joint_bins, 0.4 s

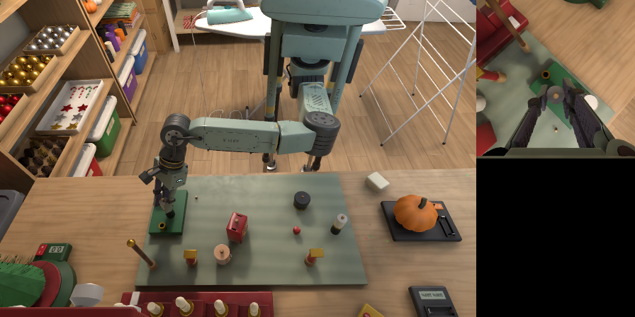R joints -13 105 82 87 93 80 -44, 775 -349 970, 35 -23 -91, -54 -84 0, 24. Torso joints 616. Camera 1089 -25 1651, -59 -18 -78, -23 97 -4

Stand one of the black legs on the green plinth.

128 128 128 129 128 128 126 73 128
